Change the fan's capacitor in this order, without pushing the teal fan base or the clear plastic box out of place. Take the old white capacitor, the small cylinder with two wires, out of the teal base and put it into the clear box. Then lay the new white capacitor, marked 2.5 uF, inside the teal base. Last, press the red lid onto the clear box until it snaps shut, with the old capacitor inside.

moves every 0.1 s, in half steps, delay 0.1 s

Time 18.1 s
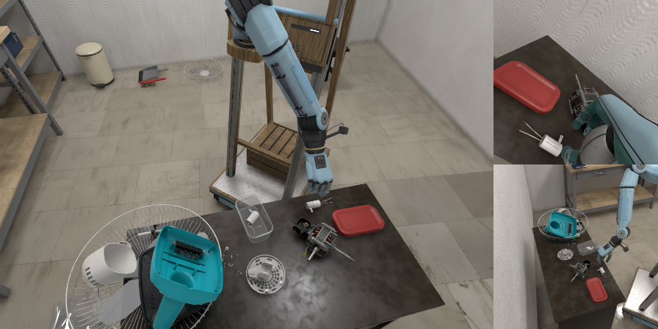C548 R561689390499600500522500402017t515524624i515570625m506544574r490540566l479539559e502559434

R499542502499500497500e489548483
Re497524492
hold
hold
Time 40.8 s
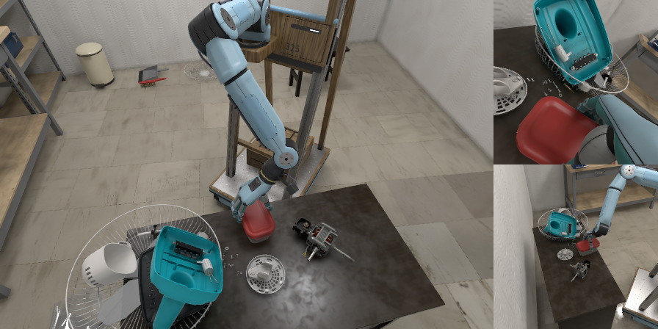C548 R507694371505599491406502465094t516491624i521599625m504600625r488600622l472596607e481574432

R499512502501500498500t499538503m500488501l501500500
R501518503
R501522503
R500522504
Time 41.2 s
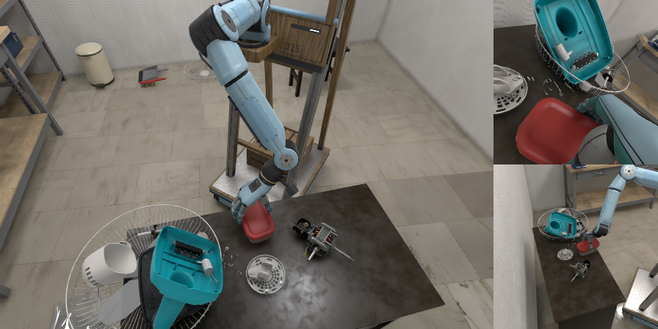C548 R507695371505600492406501465094t516491624i521599625m504600626r488600622l473598606e481575432

R500526504
R500530504t500540503m500489500r500495501l499498501
hold
R500526504
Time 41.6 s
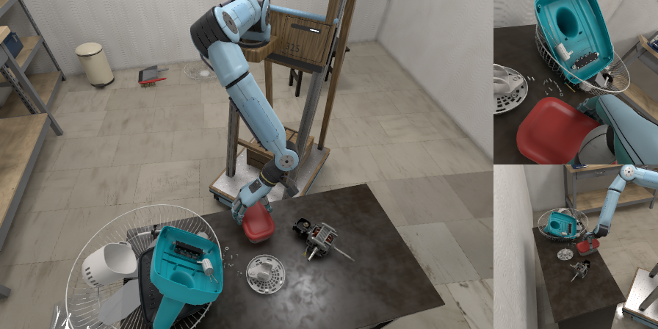C548 R507696371504600491406500465094t516490624i521599625m504600625r487600622l473599605e482575432

R500518504
R500508504
R500500504
R500492504
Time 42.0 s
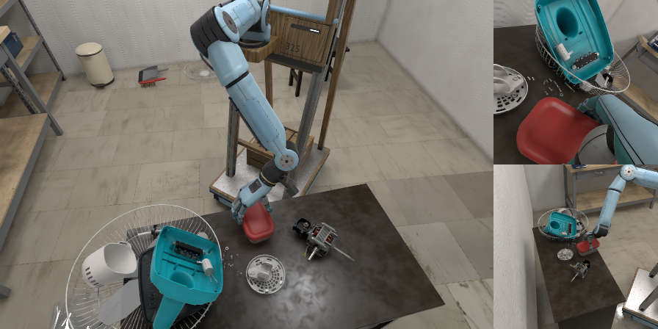C548 R507695371504600491406501465094t516491624i521599625m504600625r487600622l473599605e481575432

R500492504
hold
hold
hold
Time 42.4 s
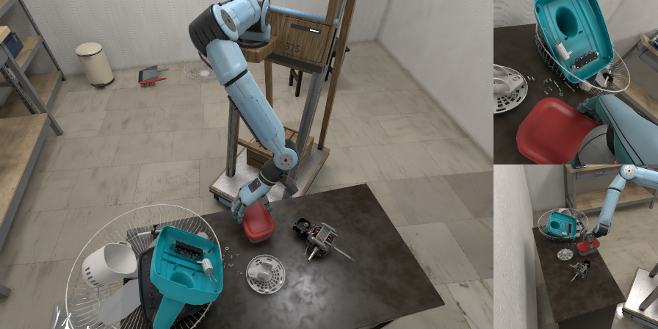C548 R507695371506599492406502465094t516491624i521599625m504600625r487600622l472598606e481574432

hold
R499496504501500498500
R499498504
R499498504498498499500
R499500504
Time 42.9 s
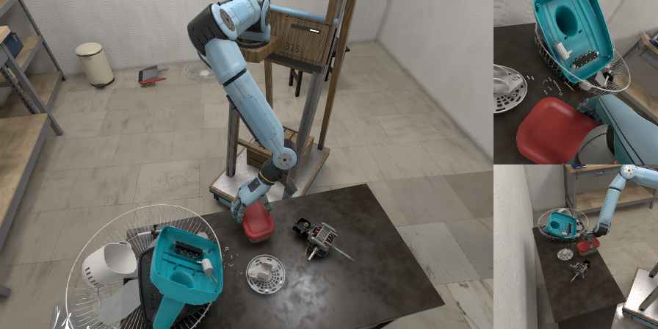C548 R507695372506599492407503465094t516491624i521599625m504600625r487600622l472598606e480574433

R499502504496498499500
R499502504494500498500
R499504504493500497500
R500506504493500497500
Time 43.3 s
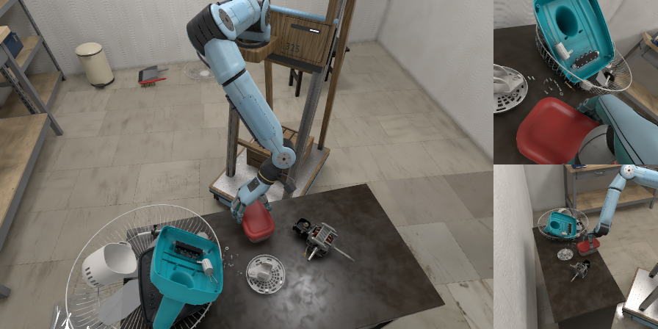C548 R506696372507599489407503464094t516491624i521599625m504600625r487600622l472598606e479574433

R501508503494500498500
R501510503
R499514502
R499518502
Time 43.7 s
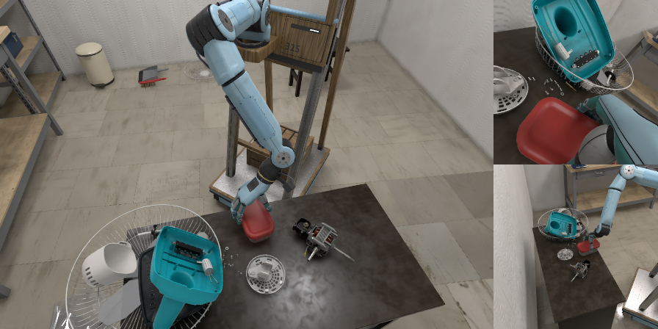C548 R506696372508599486407503464094t516490624i521599625m504600625r487600622l472598606e479574433

R499520502
hold
hold
R501508503
R501498503
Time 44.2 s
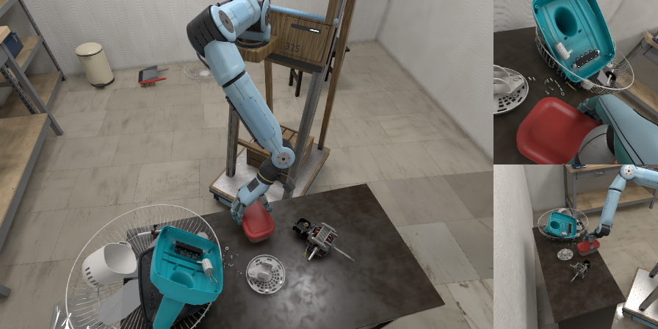C548 R506697372508599486407502464094t516490624i521599625m504599625r487600622l472598606e479575433

R501490503
R501484503
R499484502
R499486502
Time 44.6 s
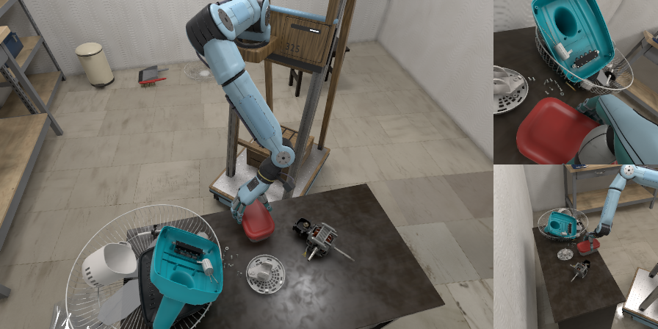C548 R506695372508599487407503464094t516491624i521599625m504600625r487600622l472598606e479573433

hold
hold
hold
R500502500
R500508500
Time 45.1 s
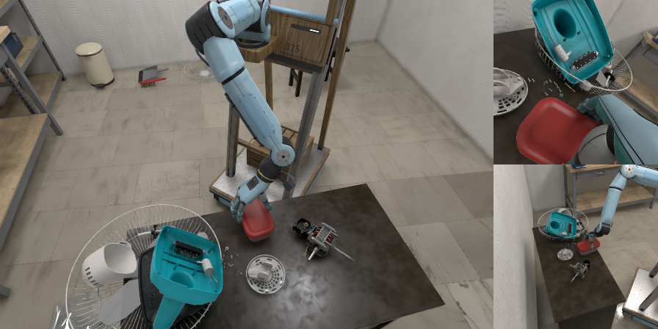C548 R506695372508599487407503464094t516491624i521599625m504600625r487600622l472598606e479573433

R501510503
R501508503
hold
hold
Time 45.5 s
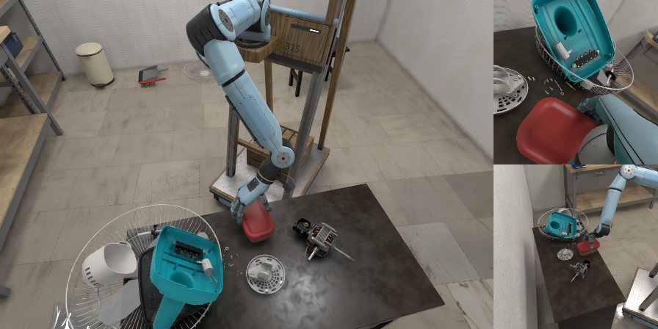C548 R506697372508599487407503464095t516490624i521599625m504600625r487600622l473598606e479574433

Rt500530504i500484502m500492501r500497500
Rt500510502i500494501m500497500r500499500l500499500
Rt500499500i500501500m500501500r500501500l500501500
hold
Ri500501500m500501500r500501500
Rt500501500m500501500r500501500l500501500
Rt500498499i500500501m500503500r500503500l500502499
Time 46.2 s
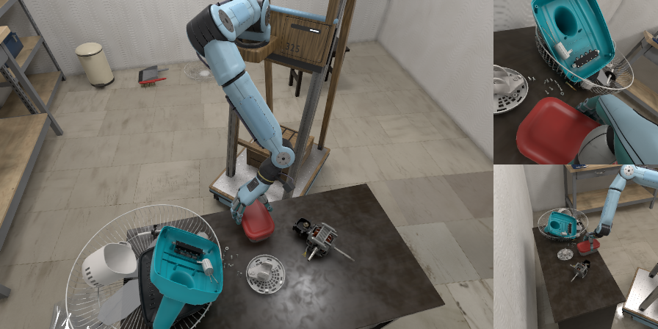C548 R506697372508599487407503464096t516488623i521602625m504601625r487601622l472599605e479574433

Rt499493497i500507498m500508499r500507499l500506497
Rt499492496i500510496m500508498r500508498l499510494
Rt499496498r500506498
Rt499501500i500503499l499504498
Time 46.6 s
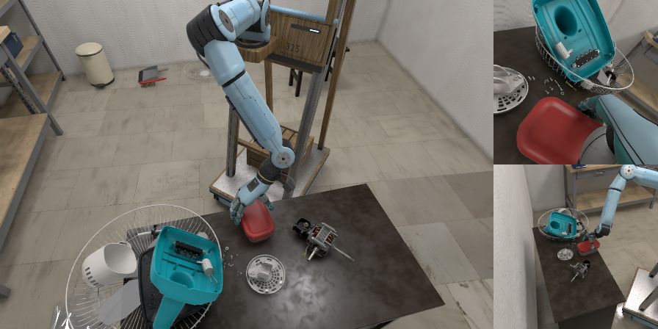C548 R506697372508599487407503464096t516481620i521611622m504610624r487609620l472608600e479574433

Rt500503501i500499500l500501499
hold
hold
R499494502
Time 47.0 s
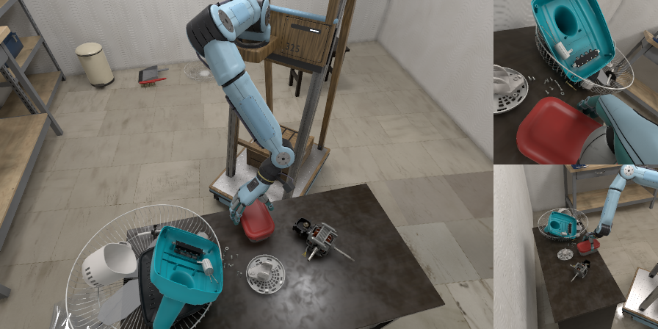C548 R506697372508599487407503464096t516484621i521610622m504610623r487610620l472608599e479574433

R499482502
R499466502e488480508
R502440501
R500420500
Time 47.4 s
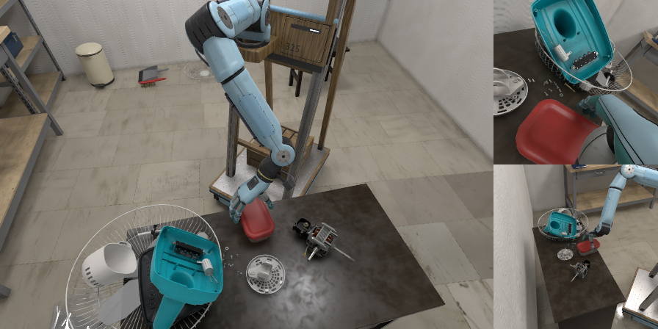C548 R506692372508599486407503464096t516484621i521610622m504610623r487610620l472609599e478571434

R501400503
R501390503
R501392503
R499404502
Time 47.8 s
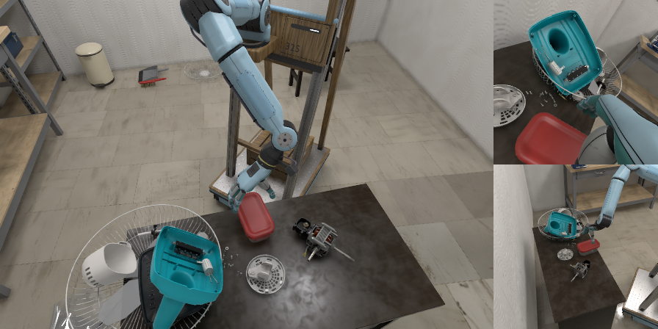C548 R506674372508599486407503464096t516484621i521610622m504610623r487610620l472609599e477558439

R501426503
R501448503
R502470501
R499486502
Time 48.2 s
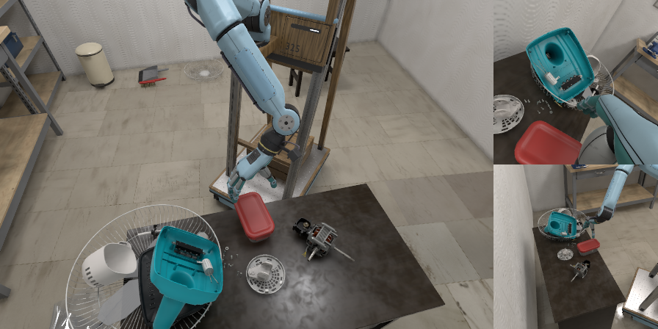C548 R506664372508599487407503464096t516484621i521610622m504610623r487610620l472609599e476550442

hold
hold
hold
hold
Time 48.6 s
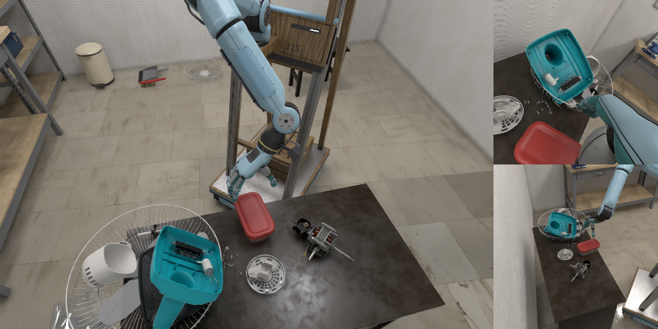C548 R506664372508599487407503464096t516484621i521610622m504610623r487610620l472609599e476550443

hold
hold
hold
hold
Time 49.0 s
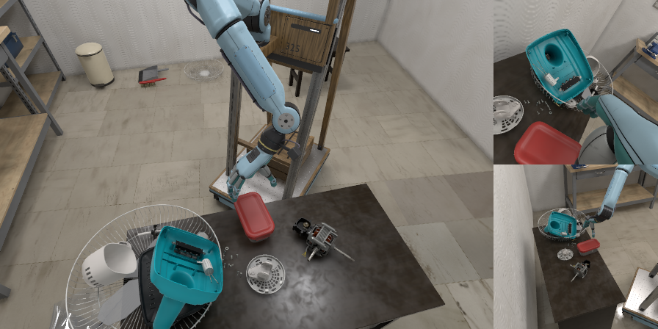C548 R506664372508599487407503464096t516484621i521610622m504610623r487610620l472609599e476550443

hold
hold
hold
hold
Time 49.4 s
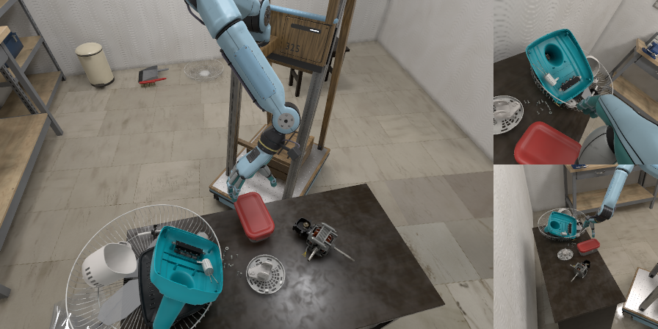C548 R506664372508599487407503464096t516484621i521610622m504610623r487610620l472609599e476550443

done
